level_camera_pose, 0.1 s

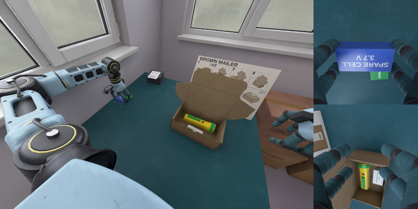R 389 295 156, 18 94 29, -49 34 -80, 39, tips 19 -27 131, 19 28 131, -19 27 131, -19 -28 131. L -223 455 490, 0 100 1, -85 0 53, 66, tips 19 40 131, 19 -42 131, -19 -42 131, -19 40 131. Base. Head 35 46. Camera 535, 0 72 69, 100 0 0
R597574289518594529451534420039t500500500i500500500m500500500r500500500 L444614372500600501415500553066t500500500i500500500m500500500r500500500 B500500500 E500500

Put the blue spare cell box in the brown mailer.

Rt500501500i500501500m500501500 L458606367500600500415500553051t500487499i500520498m500520498r500482498
